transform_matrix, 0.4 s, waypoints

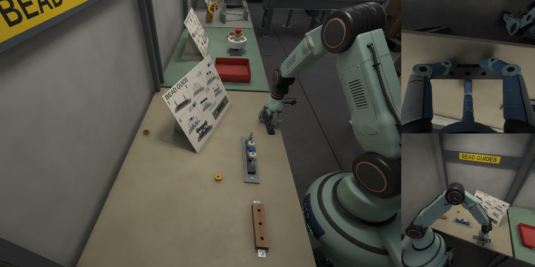R 127 -472 16, 0 0 -100, 45 89 0, 48, tips 0 -32 146, 28 16 147, -28 16 146. Base. Camera 449 312 703, 3 -70 -71, -100 -4 -1
matrix: -0.891 0.454 0.004 0.127 0.454 0.891 -0.003 -0.472 -0.005 -0.001 -1.000 0.016; gripper: 0.048; thumb: 0.000 -0.032 0.146; index: 0.028 0.016 0.147; middle: -0.028 0.016 0.146
base: 0.000 0.000 0.000

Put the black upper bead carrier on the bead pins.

gripper: 0.035; thumb: 0.000 -0.024 0.146; index: 0.022 0.013 0.147; middle: -0.024 0.014 0.146
